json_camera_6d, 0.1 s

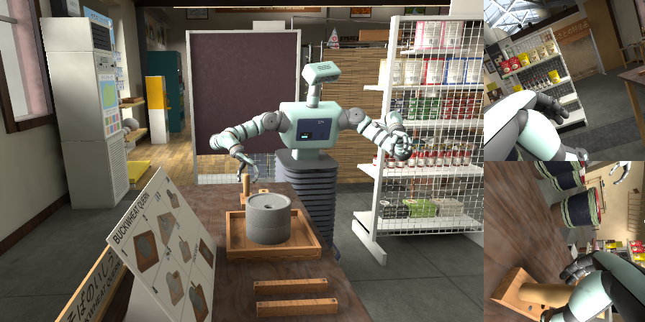R 20 79 1317, -12 97 -23, 96 5 -28, 48, tips 12 9 105, 18 69 105, 3 70 105. L 629 -33 1271, -32 92 -23, -31 13 94, 47, tips 13 -9 104, 17 -69 105, 3 -69 105. Base. Camera 517, -2 -96 -26
{"right": {"position": [0.020, 0.079, 1.317], "rotation": [0.254, 0.256, 0.933, 0.960, 0.054, -0.276], "gripper": 0.048, "thumb": [0.012, 0.009, 0.105], "index": [0.018, 0.069, 0.105], "middle": [0.003, 0.070, 0.105]}, "left": {"position": [0.629, -0.033, 1.271], "rotation": [-0.895, -0.373, -0.244, -0.311, 0.128, 0.942], "gripper": 0.047, "thumb": [0.013, -0.009, 0.104], "index": [0.017, -0.069, 0.105], "middle": [0.003, -0.069, 0.105]}, "base": [0.000, 0.000, 0.000]}

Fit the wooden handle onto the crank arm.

{"right": {"position": [0.020, 0.082, 1.316], "rotation": [0.254, 0.258, 0.932, 0.960, 0.055, -0.276], "gripper": 0.048, "thumb": [0.012, 0.009, 0.105], "index": [0.017, 0.069, 0.105], "middle": [0.003, 0.070, 0.105]}, "left": {"position": [0.629, -0.033, 1.270], "rotation": [-0.895, -0.374, -0.244, -0.311, 0.129, 0.942], "gripper": 0.047, "thumb": [0.013, -0.009, 0.105], "index": [0.018, -0.069, 0.105], "middle": [0.003, -0.069, 0.105]}, "base": [0.000, 0.000, 0.001]}
